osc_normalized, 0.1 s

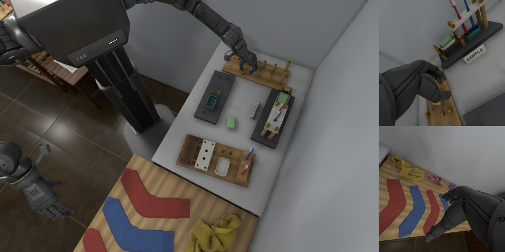R 470 -319 336, 0 0 -100, 100 0 0, 81, tips 13 -10 103, 18 89 104, 3 90 105, -11 90 102, -24 88 86. L 314 537 128, -1 0 -100, -80 -60 1, 26, tips 12 -20 104, 20 -59 106, 5 -59 106, -8 -34 55, -18 -33 48. Base. Camera 748 12 978, -37 15 -92, 54 84 -8

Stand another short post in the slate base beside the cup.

[0.000, 0.000, 0.000, 0.000, 0.000, 0.000, -1.00, 0.000, 0.000, 0.000, 0.000, 0.000, 0.000, 0.000, 0.000, 0.000, 0.000, 0.000, 0.000, 0.000, 0.000, 0.000, 0.010, 0.131, -0.040, 0.000, -0.005, -0.070, 0.36, 0.000, 0.000, 0.000, 0.000, 0.000, 0.000, 0.000, 0.000, 0.000, 0.000, 0.000, 0.000, 0.000, 0.000, 0.000, 0.000, 0.000, 0.000]
